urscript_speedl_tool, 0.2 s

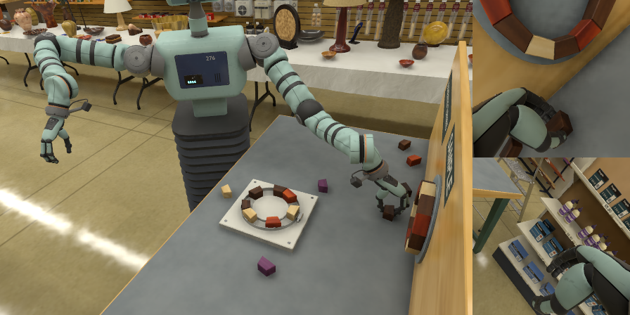R -572 504 818, -1 100 0, -37 0 -93, 41, tips 12 12 104, 17 66 105, 4 67 105. L 373 652 657, 0 100 0, -92 0 38, 20, tips 13 -24 104, 17 -56 105, 4 -57 105. Base. Camera 676, -4 56 83, 100 8 0

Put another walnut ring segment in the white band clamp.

speedl(in_tool([0.000, 0.000, 0.000, 0.00, 0.00, 0.00]), a=5) # right
rq_move(124) # right
set_thumb([0.000, 0.000, 0.000]) # right
set_index([0.000, 0.000, 0.000]) # right
set_middle([0.000, 0.000, 0.000]) # right
speedl(in_tool([-0.003, 0.003, -0.007, 0.00, 0.00, 0.00]), a=5) # left
rq_move(239) # left
set_thumb([0.000, 0.000, 0.000]) # left
set_index([0.001, 0.005, -0.001]) # left
set_middle([-0.005, 0.006, -0.002]) # left
set_base([0.000, 0.000, 0.00])
